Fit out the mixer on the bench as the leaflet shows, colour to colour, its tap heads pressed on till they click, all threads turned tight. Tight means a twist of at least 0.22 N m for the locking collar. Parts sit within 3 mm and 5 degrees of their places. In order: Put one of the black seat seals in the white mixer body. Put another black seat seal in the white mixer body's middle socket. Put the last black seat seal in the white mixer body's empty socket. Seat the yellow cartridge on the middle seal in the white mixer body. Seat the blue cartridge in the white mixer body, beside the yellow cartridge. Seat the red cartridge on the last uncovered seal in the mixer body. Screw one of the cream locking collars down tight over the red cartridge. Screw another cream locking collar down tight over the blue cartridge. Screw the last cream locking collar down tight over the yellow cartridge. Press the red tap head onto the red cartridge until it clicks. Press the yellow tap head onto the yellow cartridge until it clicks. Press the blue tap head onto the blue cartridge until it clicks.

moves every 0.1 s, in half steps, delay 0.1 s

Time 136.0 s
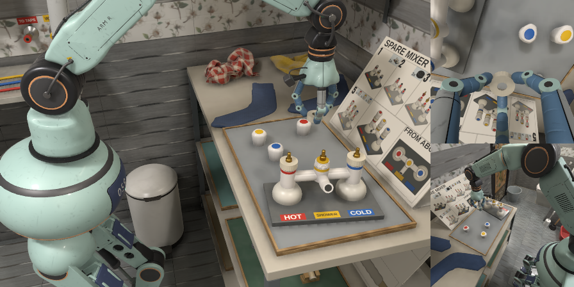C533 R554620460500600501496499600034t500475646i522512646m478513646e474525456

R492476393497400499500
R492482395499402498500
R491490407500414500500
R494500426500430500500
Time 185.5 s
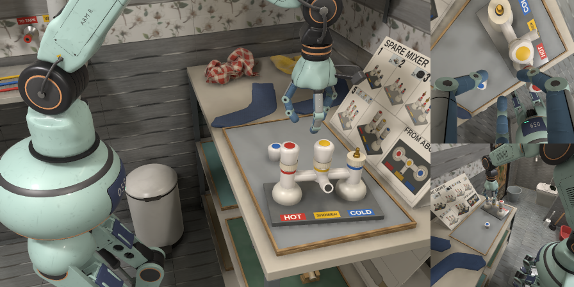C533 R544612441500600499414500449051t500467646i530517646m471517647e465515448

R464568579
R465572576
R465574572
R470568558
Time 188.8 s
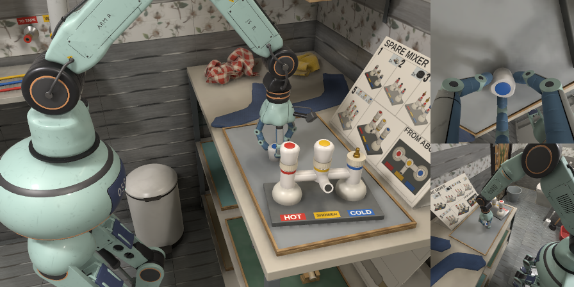C533 R532650469500600500414500449037t500475646i524514646m477513647e473524461

R500490500
R501478497i493495497
R507460492
R516444482
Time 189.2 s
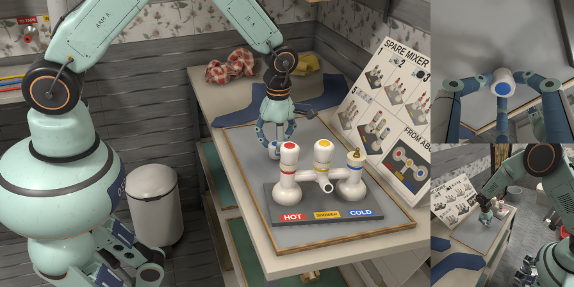C533 R532646469500600500414500449037t500475646i523514646m477513647e472523461

R532432465
R545430450501502502500
R554434441
R558438435
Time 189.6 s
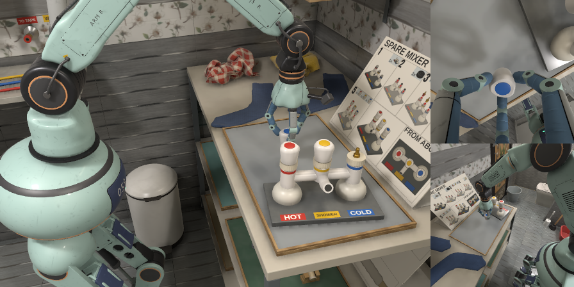C533 R540632460500600500414500450036t500475646i524513646m477513647e469519457

R560442434
R560444434
R560446434499502498500i491496497m509494496
R561448432t500508498i490495496m510493496
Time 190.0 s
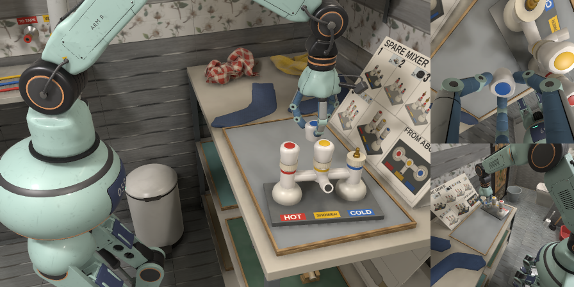C533 R552619446499600501413500450036t500475646i524513646m477513647e472522451

R564450430t500506498i492496497m508495497
R562458431t500507497i491495496m510494496
R554478441t500508497i490494496m511494495
R542498454t500509496i489494495m513493494
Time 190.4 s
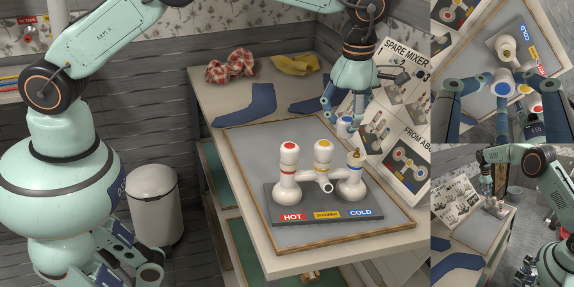C533 R565608431500600500413500451036t500474646i523513646m477513646e479532444

R525512473t500509497
R509520491t500508497i491495496m510494496
R502516499t500506498i493496497m508495497
hold
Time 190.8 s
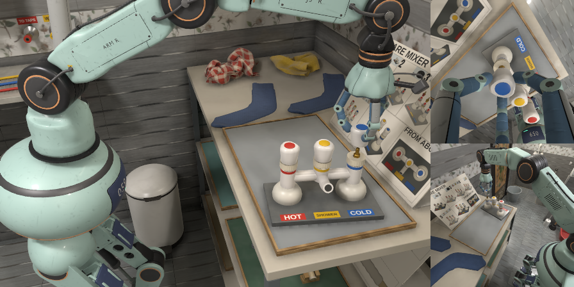C533 R570611426500600500413500451036t500475646i523513646m477513646e485542440

Ri492496497
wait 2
R499506503
R500514504
R502518504
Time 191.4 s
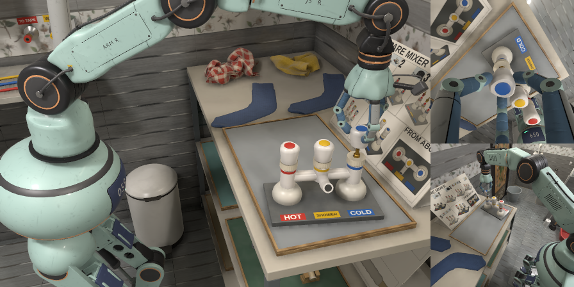C533 R570612426500600500413500451036t500475646i524513646m477513646e485541440

R501518502
R498520501
R498522501
R500520500
